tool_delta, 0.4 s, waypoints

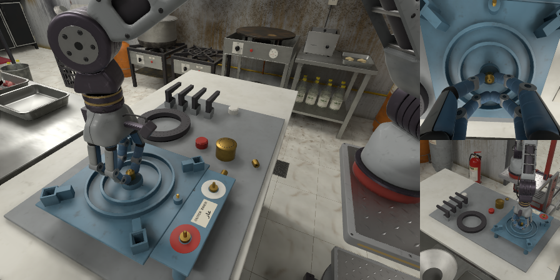R -166 327 328, 0 100 -1, -33 -1 -94, 10, tips 18 -13 146, 18 13 146, -18 6 143, -18 -5 143. Base. Camera 417, 3 59 80, 100 -4 0

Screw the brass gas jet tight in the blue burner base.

R507486500500500606490t500515493i500477489m500486493r500514493 B500500500
